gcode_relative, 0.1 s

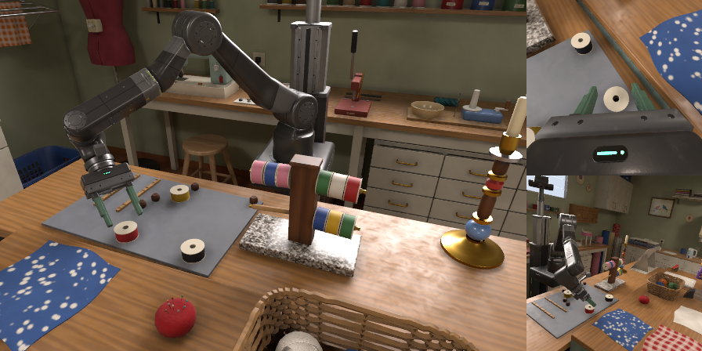R 641 -278 72, 37 61 -71, 86 -52 0, 63. Base. Camera 1212 255 570, -84 -27 -48, -31 95 0

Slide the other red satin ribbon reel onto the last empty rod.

G91 G1 X0.2 Y0.1 Z-6.0
